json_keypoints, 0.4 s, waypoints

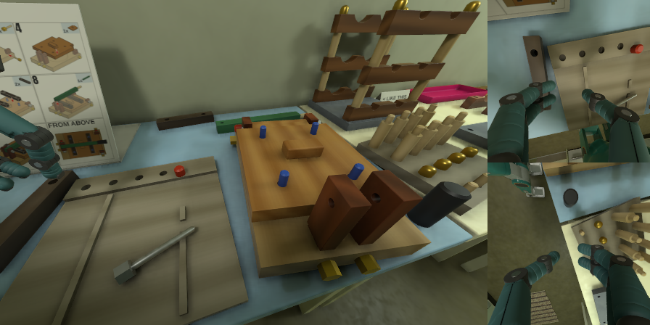R 329 -379 161, 4 0 -100, 100 3 4, 27, tips 0 -22 146, 12 22 147, -12 22 146. L 348 281 98, 1 -11 -99, 6 -99 11, 39, tips 0 29 146, 12 -28 147, -12 -28 147. Base. Head 0 40. Camera 193 0 243, 77 0 -64, 0 -100 0
{"right": {"points": [324.2, -379.0, 280.5, 305.8, -379.8, 159.6, 352.7, -378.4, 161.6], "thumb": [0.0, -22.4, 145.8], "index": [11.5, 21.7, 146.6], "middle": [-11.5, 21.8, 146.3]}, "left": {"points": [346.8, 294.0, 217.3, 349.9, 251.1, 101.3, 346.6, 310.1, 94.7], "thumb": [0.0, 28.8, 145.5], "index": [11.5, -27.8, 146.8], "middle": [-11.5, -27.5, 146.5]}, "base": [0.0, 0.0, 0.000], "head": [-0.001, 0.697]}

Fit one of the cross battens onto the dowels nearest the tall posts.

{"right": {"points": [324.4, -378.9, 280.2, 305.1, -379.9, 159.3, 353.6, -378.4, 161.3], "thumb": [0.0, -22.6, 145.9], "index": [11.5, 21.4, 146.5], "middle": [-11.5, 21.6, 146.7]}, "left": {"points": [340.9, 356.7, 181.7, 347.2, 313.0, 66.1, 338.1, 372.2, 59.0], "thumb": [0.0, 29.1, 145.5], "index": [11.5, -28.0, 146.8], "middle": [-11.5, -27.6, 146.4]}, "base": [0.2, -0.3, 0.000], "head": [0.001, 0.697]}
